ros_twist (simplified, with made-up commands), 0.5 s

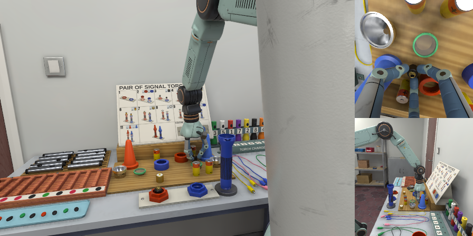R 567 -111 33, 4 -8 -100, 53 85 -5, 21, tips 0 -20 147, 13 8 147, -18 11 146. Base. Camera -134 303 351, 88 -43 -19, -45 -89 -3

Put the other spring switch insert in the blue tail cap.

twist: {linear: {x: 0.000, y: 0.000, z: 0.000}, angular: {x: 0.00, y: 0.00, z: 0.00}}
gripper: {position: 0.004}
thumb: {thumb_x: 0.000, thumb_y: 0.011, thumb_z: -0.003}
index: {index_x: -0.008, index_y: -0.005, index_z: -0.007}
middle: {middle_x: 0.012, middle_y: -0.007, middle_z: -0.005}
cmd_vel: {linear: {x: 0.000, y: 0.000}, angular: {z: 0.000}}
